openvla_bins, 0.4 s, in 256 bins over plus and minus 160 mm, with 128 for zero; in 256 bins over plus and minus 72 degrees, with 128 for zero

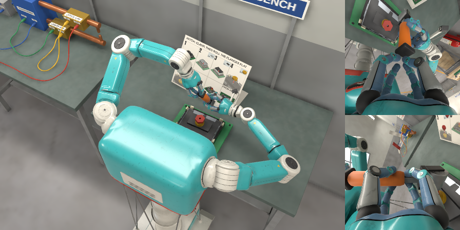R 173 -74 1605, -83 -37 41, -6 79 61, 28, tips 0 -26 122, 14 0 122, 0 15 122, -28 0 122. L 117 -101 1478, 41 58 70, 58 -76 28, 11, tips 0 8 124, 15 0 123, 0 -16 123, -10 0 124. Base. Camera 1522, -4 -57 -82

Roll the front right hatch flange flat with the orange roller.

127 128 128 128 128 128 27 128 128 128 128 128 128 128 128 128 128 128 128 128 128 127 128 128 128 0 128 125 127 124 128 128 128 132 128 132 128 127 86 122 136
